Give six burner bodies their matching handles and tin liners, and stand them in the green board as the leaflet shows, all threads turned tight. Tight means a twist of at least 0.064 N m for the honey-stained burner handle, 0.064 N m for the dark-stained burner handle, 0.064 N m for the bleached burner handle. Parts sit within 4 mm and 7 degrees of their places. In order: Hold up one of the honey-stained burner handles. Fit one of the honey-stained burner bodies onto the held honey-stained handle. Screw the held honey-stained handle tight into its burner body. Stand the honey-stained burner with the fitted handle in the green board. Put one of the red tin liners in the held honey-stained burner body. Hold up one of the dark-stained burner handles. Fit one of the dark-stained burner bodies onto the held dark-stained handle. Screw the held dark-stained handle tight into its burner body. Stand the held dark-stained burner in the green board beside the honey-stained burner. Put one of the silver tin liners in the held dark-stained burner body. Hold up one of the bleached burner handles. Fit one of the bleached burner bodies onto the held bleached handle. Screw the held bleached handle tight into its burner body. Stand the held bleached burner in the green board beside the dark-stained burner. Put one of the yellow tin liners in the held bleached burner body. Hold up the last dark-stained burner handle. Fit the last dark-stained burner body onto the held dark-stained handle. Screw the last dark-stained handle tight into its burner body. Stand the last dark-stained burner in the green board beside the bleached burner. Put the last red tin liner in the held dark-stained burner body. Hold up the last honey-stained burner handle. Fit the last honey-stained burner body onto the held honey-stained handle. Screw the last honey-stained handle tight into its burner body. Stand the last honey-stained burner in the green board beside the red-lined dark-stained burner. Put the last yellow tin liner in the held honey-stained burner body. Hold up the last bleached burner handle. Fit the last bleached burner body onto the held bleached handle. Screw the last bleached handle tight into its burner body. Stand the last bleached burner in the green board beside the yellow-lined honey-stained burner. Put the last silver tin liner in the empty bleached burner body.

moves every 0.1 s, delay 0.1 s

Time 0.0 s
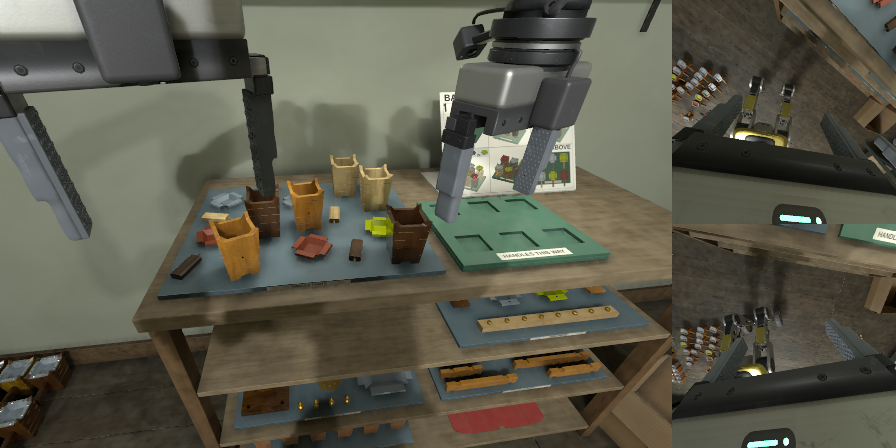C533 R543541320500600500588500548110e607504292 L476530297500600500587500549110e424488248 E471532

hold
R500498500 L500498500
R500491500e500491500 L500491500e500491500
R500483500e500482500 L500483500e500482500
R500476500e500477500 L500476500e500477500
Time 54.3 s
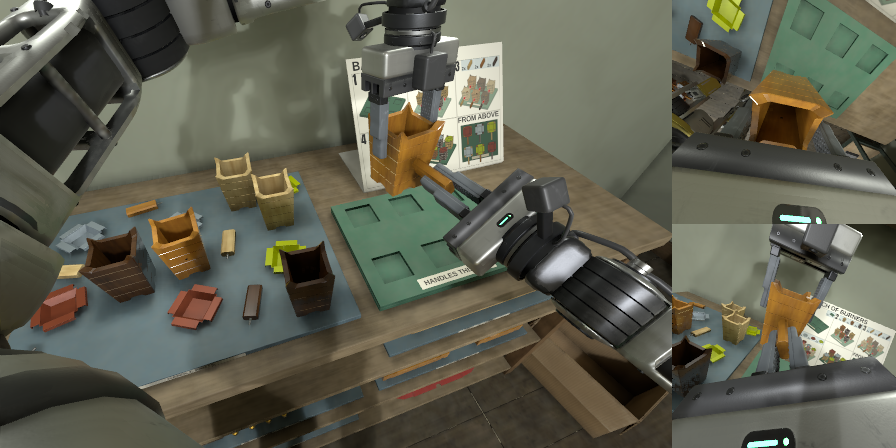C545 R535563333449501586577455546013e610575232 L527561345506599489586501550071e457518328 E526545

R499501500469500552500
R498501499469500552500
R498500499469500551500e482520495
R499500500469499551500
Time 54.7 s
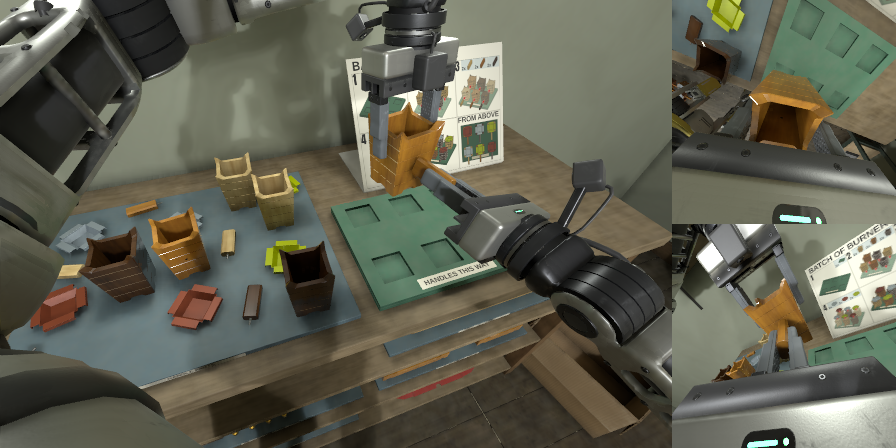C545 R535563333449501586574552543013e601587228 L527561345506599489586501550071e457518328 E526545

R499500500469499552500
R498501500469500552500
R498500499469500551500
R498500500469499551500
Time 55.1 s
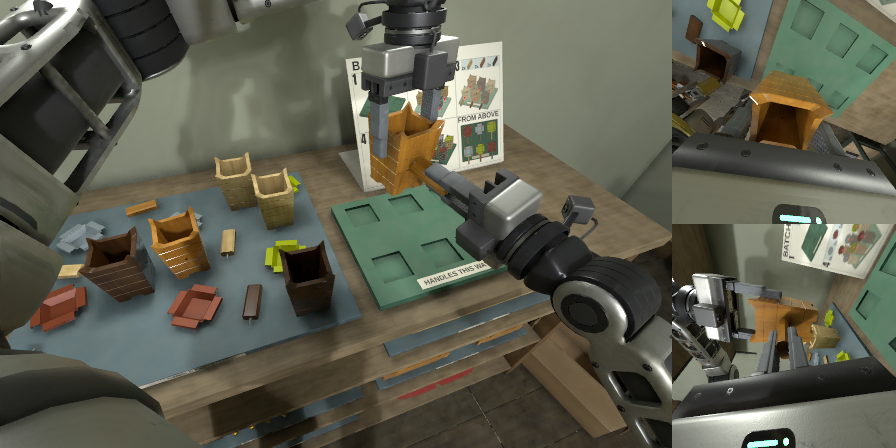C545 R535563333449501586511599505013e587596226 L527561345506599489586501550071e457518328 E526545

R498500500469499551500
R498500500469500551500
R498500499471500548500e461510500
R498500500482499531500
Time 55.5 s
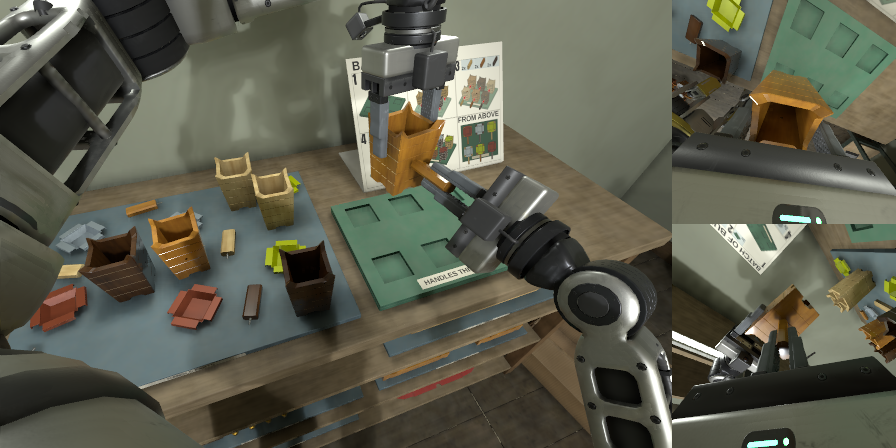C545 R535563333449501586448579468013e573602226 L527560345506599488586501550071e457518328 E526545

R499501500
hold
hold
R498500499500499499521
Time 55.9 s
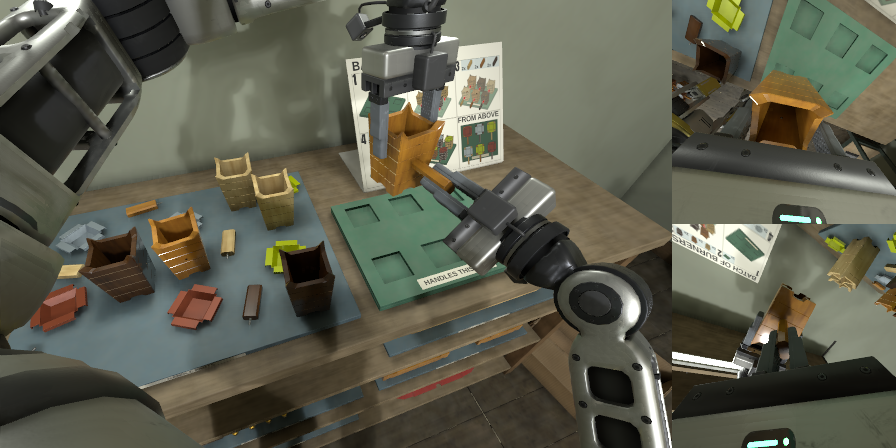C545 R535563333449501586435565461013e567603226 L527561345506599489586501551071e457518328 E526545

hold
hold
hold
R500500500502500496500
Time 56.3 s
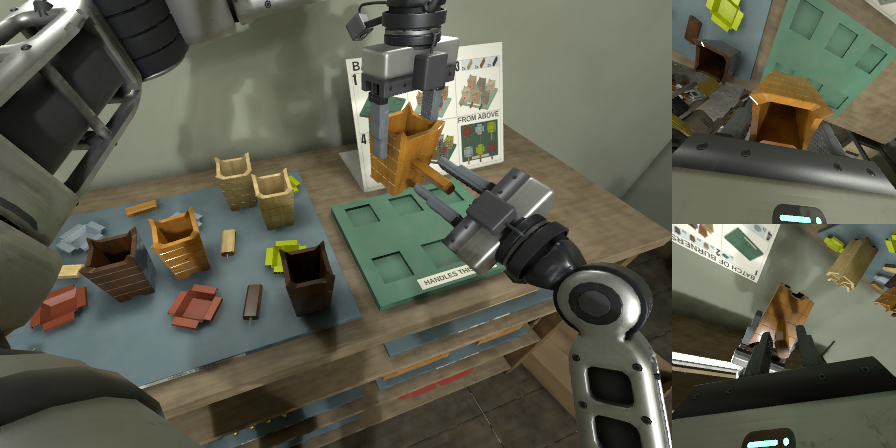C545 R535563332448501586435565460034e567603226 L528561345506599489586500550071e457518328 E526545

R500500500513500479500
R500499500525499460500
R501500500530499450500
R501500500531499448500
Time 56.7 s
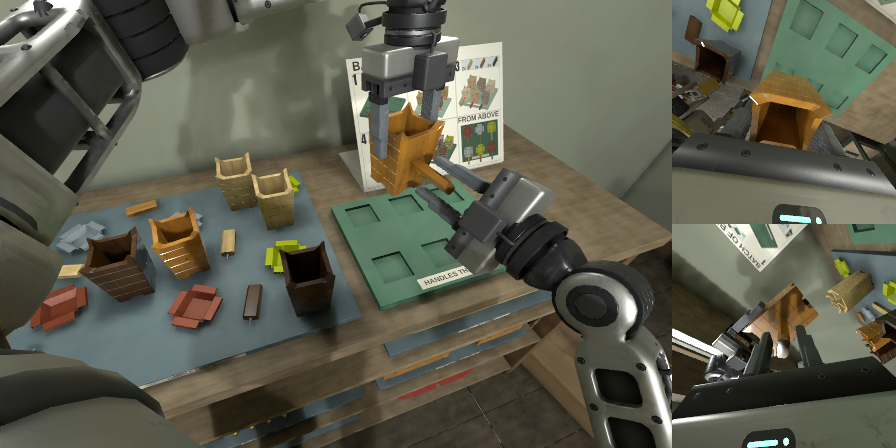C545 R535563333448501586477596485034e579600226 L528561345506599489586500550071e457518328 E526545

R500500500532499448500
R500500500532499448500
R500500500531500449500
R500500500531500449500
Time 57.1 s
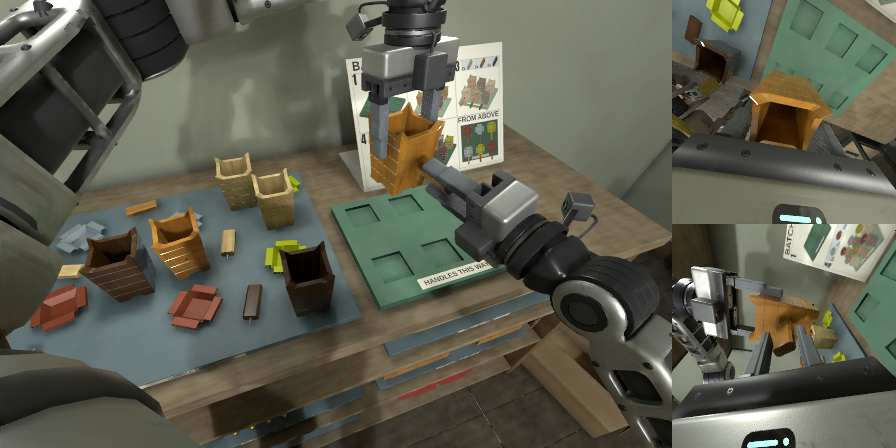C545 R535563333448501586542587525034e592593227 L528561345506599489586500550071e457518328 E526545

R499500500531499448500
R500500500531499448500
R500500500531499449500
R500500500531499449500
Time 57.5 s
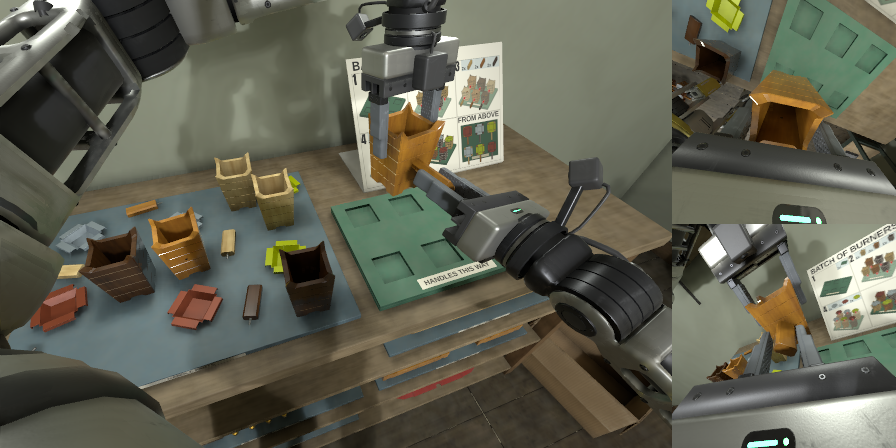C545 R535563333448501586585516551034e603584229 L528561345506599489586500550071e457518328 E526545

R500500500531499449500
R500500500531500448500e516476507
R500499499531500449500
R500499499531499449500
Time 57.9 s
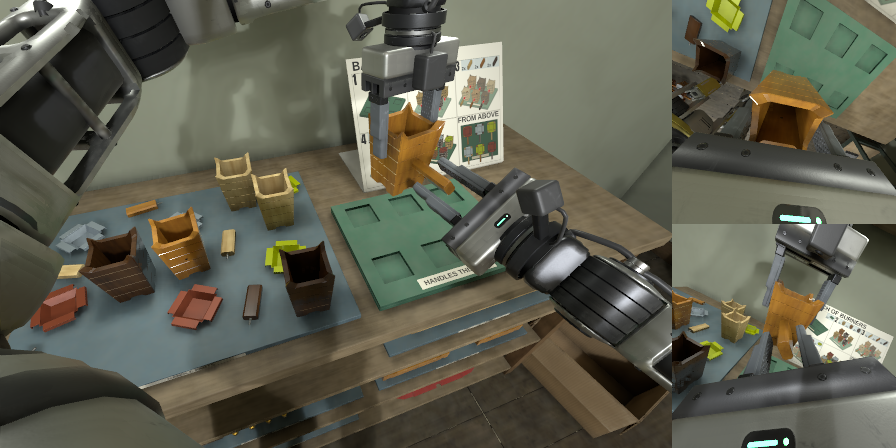C545 R535563333448501586557425535034e612572233 L528561345506599489586500550071e457518328 E526545

R500500500531499449500
R500500501531500449500
R500501500531500449500
R500500500531499448500
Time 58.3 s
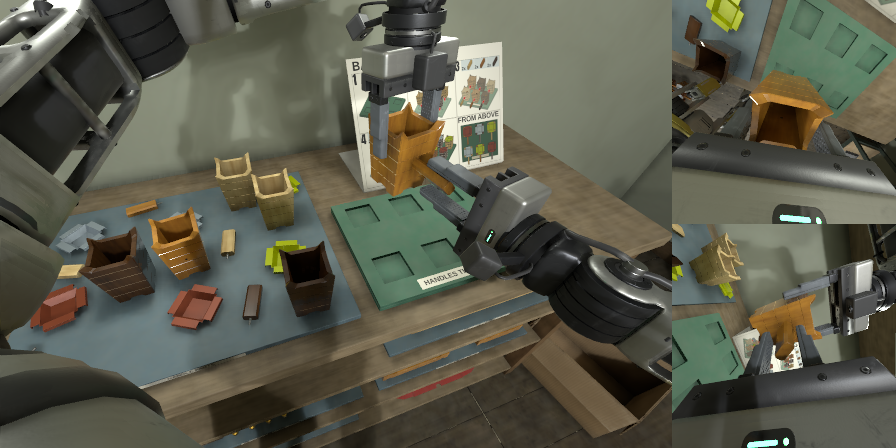C545 R535563333448500586485401492034e615563236 L528561345506599489586500550071e457518328 E526545

R500500500531499448500
R500500500531500449500
R500500500531500449500
R499499500531499449500
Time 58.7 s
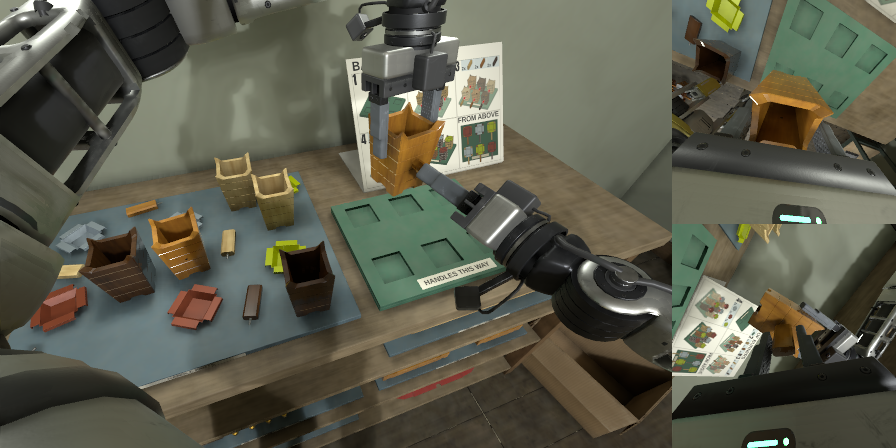C545 R535563333448501586430443458034e617555239 L528561345506599489586500550071e457518328 E526545

R499500500530499449500
R500500500531499449500e499465513
R500500500531499448500
R500500500529500452466
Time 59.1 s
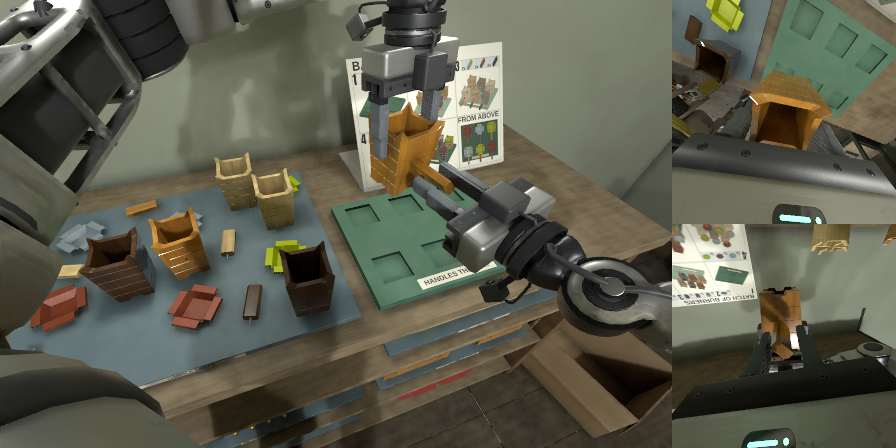C545 R535563333448501585421539452034e617538245 L528561345506599489586500550071e457518328 E526545

R500500500518500470500
R500500500506500489500
hold
R499501500497500504500
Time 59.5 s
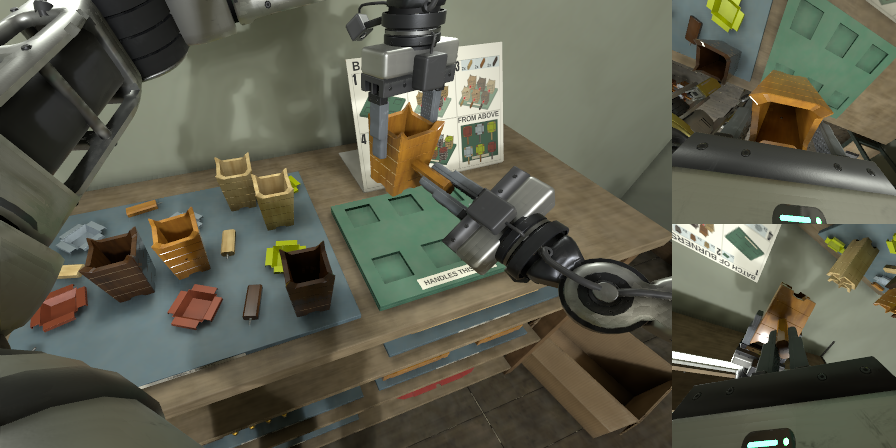C545 R535563333449501586436566461013e616533247 L527561345506599489587501550071e457518328 E526545

R499501500486500522500
R499501500475500541500
R500501499469500550500
R499501499468500551500e502528489
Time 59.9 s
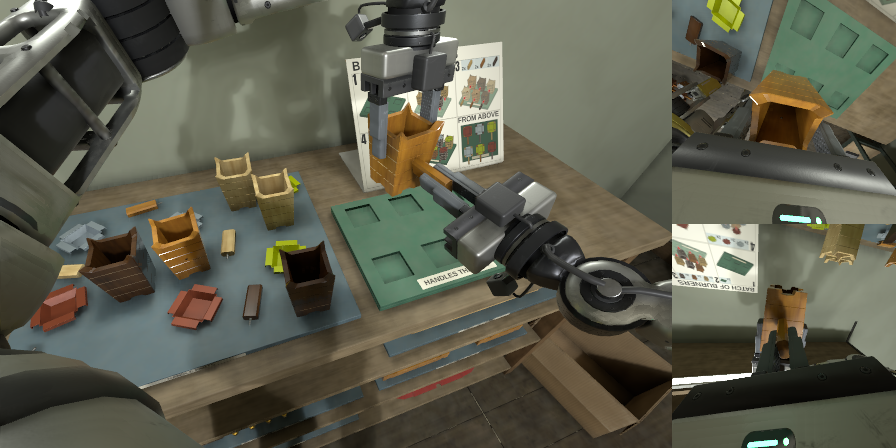C545 R535563333449500586415513449013e618543243 L527561345506599489586501550071e457518328 E526545

R499501499468500552500
R498501500468499552500
R498501499468499552500
R498500499468499552500
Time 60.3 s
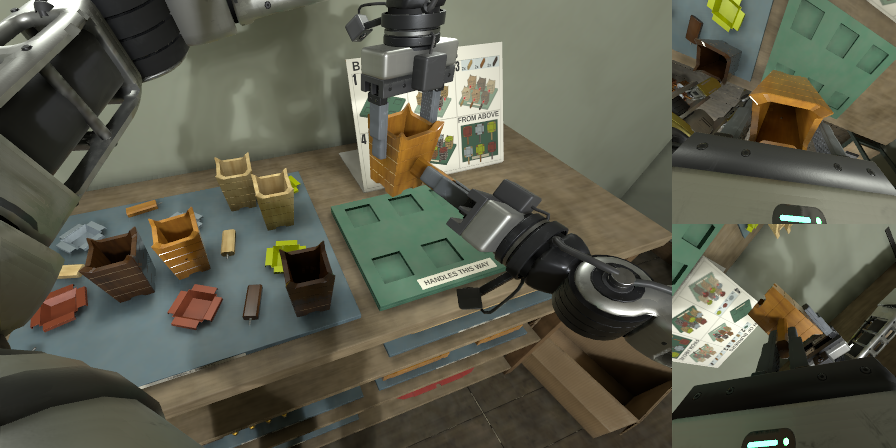C545 R535563333449500586438431464013e617556238 L527561345506599488586501551071e457518328 E526545

R498500499468499552500
R498500499469499552500
R497500499469499552500
R497500499469499552500
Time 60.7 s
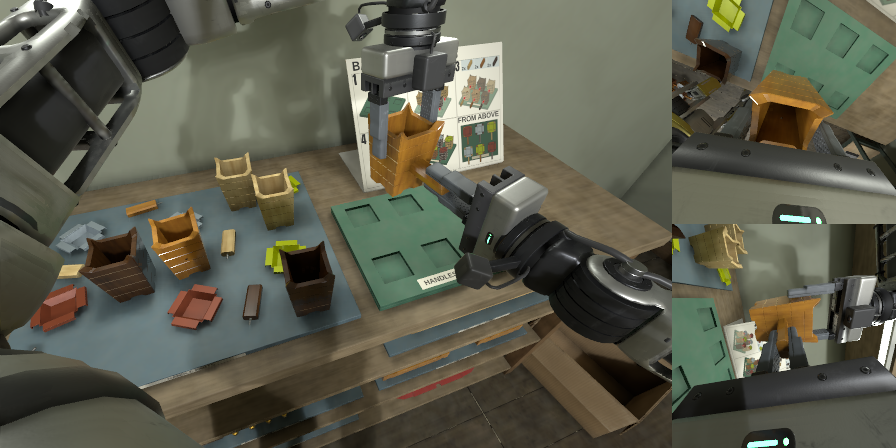C545 R535563333449501586498400500013e615564236 L527561345506599489586501550071e457518328 E526545

R498500499469499552500
R498499499469499552500e492515496
R498499499469499552500
R498499499469499552500
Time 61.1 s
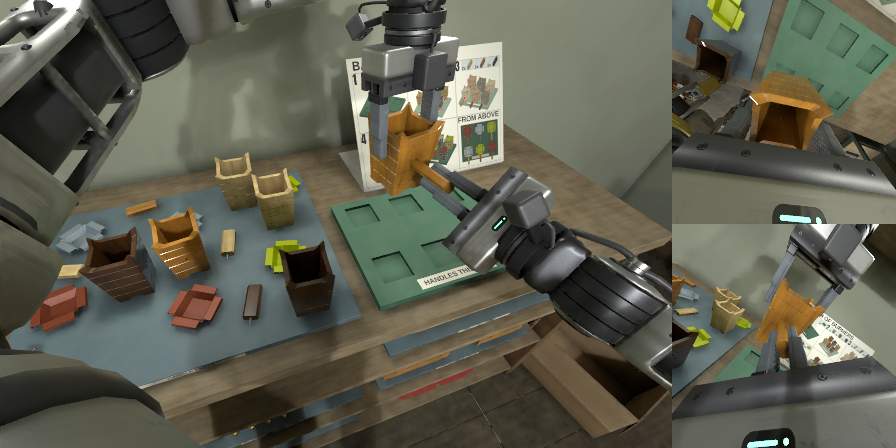C545 R535563333449501586571445543013e610574232 L527561345506599489586501550071e457518328 E526545

R497499499469499553500
R498499499469499553500
R498499500469499552500
R498499500469500552500
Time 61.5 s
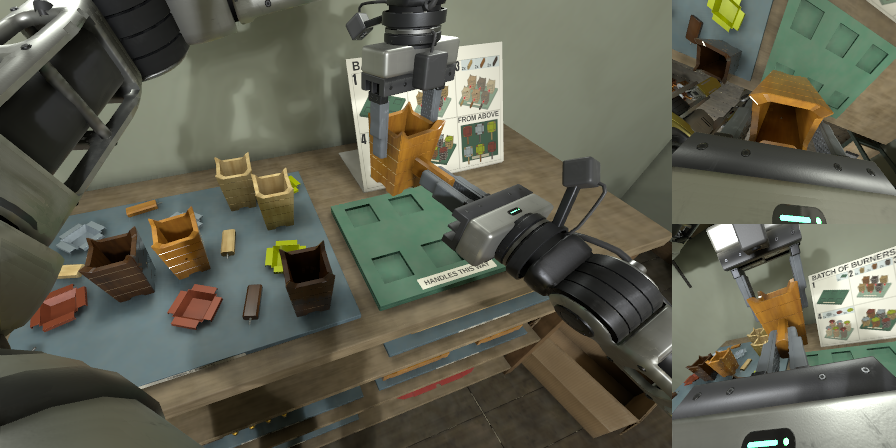C545 R535563333449501586584520550013e605581230 L528560345506599489586501551071e457518328 E526545

R498500499469500552500
R498500499469500552500
R498500500469499552500e471521496
R498500500469499552500
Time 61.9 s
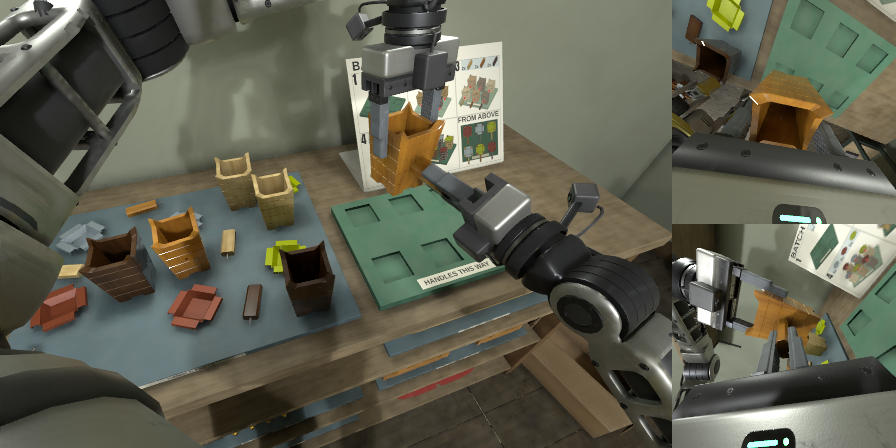C545 R535563333449501586539589522013e594592227 L527561345506599489586501550071e457518328 E526545

R498500500469500552500
R498500500469500552500
R499500500469499552500e460513500
R499500500471499548500
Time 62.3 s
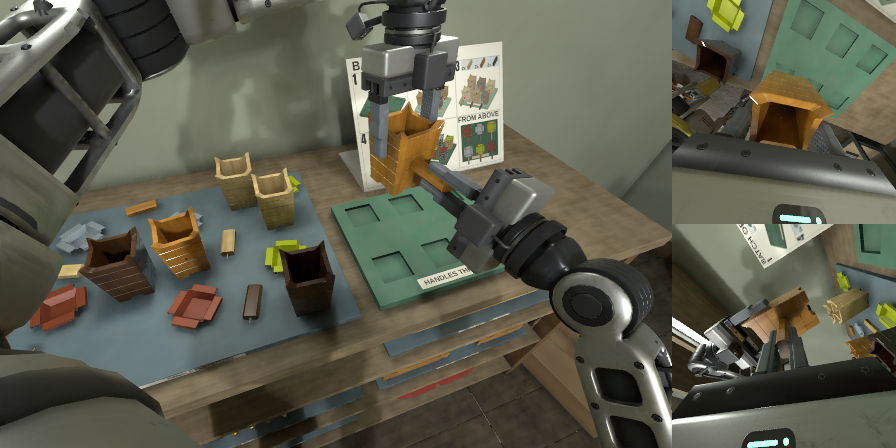C545 R535563333449501586464591478013e577601226 L527561345506599489586501550071e457518328 E526545

R499500499481499530500
R498500499493499511500
hold
hold
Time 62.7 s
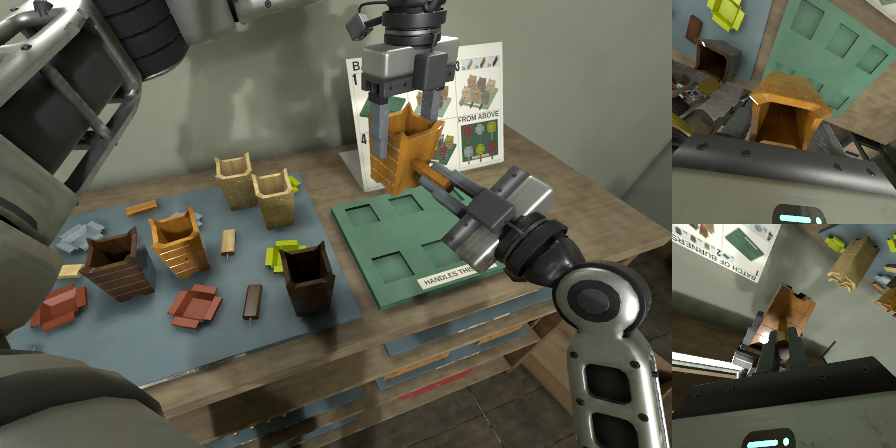C545 R535563333449501586435565460013e566603226 L527561345506599489586501550071e457518328 E526545

R499500500500499499527
hold
hold
hold
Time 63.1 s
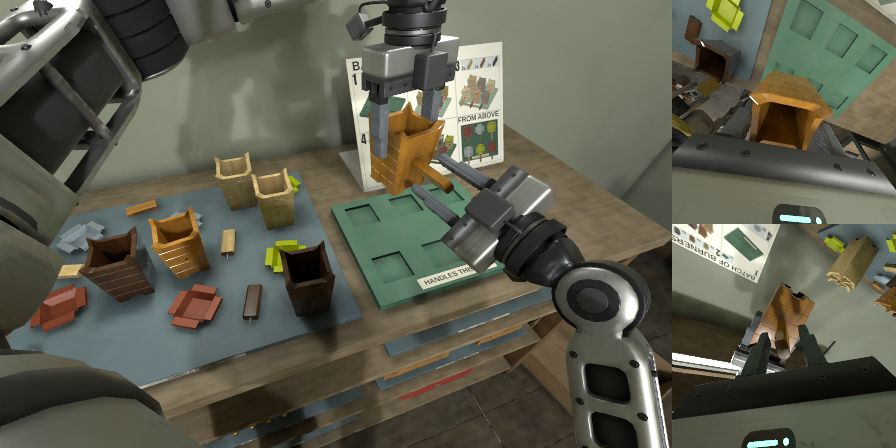C545 R534563333448501586435565460040e566603227 L528561345506599489586500550071e457518328 E526545

R500500500507500488500
R500500500520499468500
R500500500529499454500
R500500500531499449500
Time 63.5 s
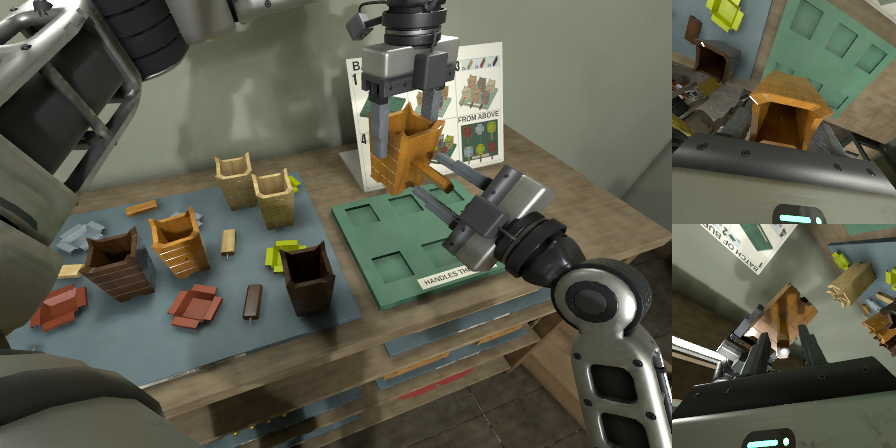C545 R534563333448501585459588474040e572602226 L528561345506599489586500550071e457518328 E526545

R500500499531499448500
R500500499531499448500e543478503
R500500500531499449500
R500500500531499449500
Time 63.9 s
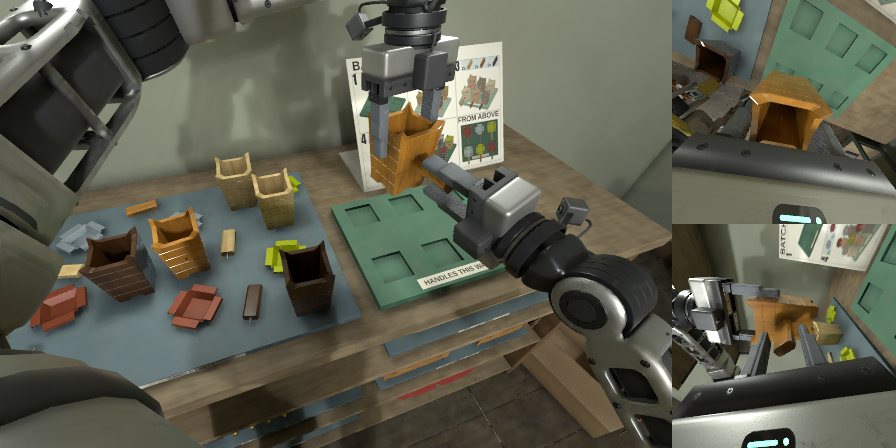C545 R534563333448501586534592519040e590595227 L528561345506599489586500550071e457518328 E526545

R500500500531499449500
R500500499531499449500
R500500500531499449500
R500500500531499448500
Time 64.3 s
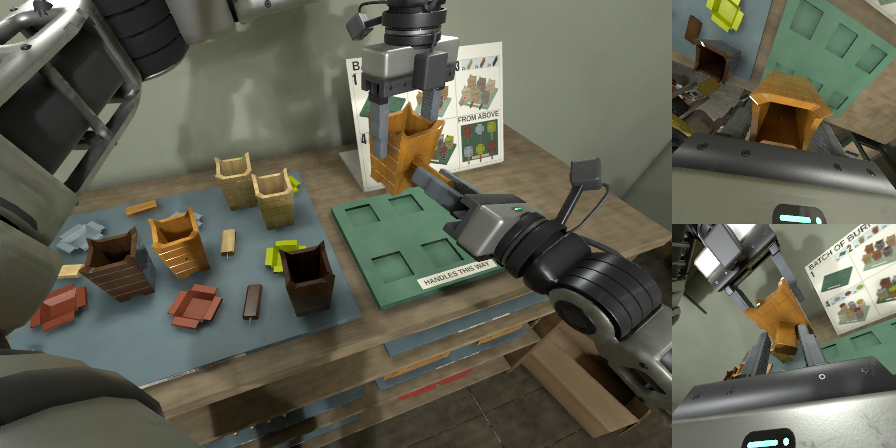C545 R534563333448501586582528549040e602585230 L528561345506599489586500550071e457518328 E526545

R500501502520502452500
R499503504500508460500e509472526
R499504505487513466500
R501504505483516468500
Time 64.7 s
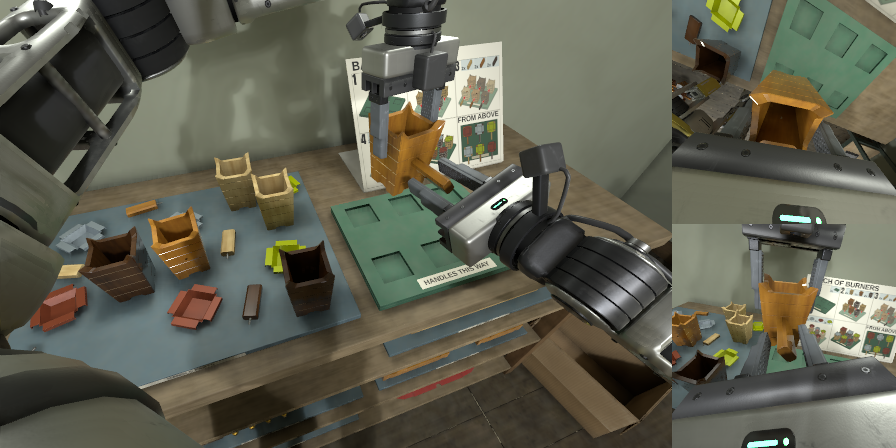C545 R534564334459519589581463545040e608574236 L528561345506599489586500550071e457518328 E526545

R502504504482517468500
R502503503481517468500
R502502501485513475460
R501501499492507487500
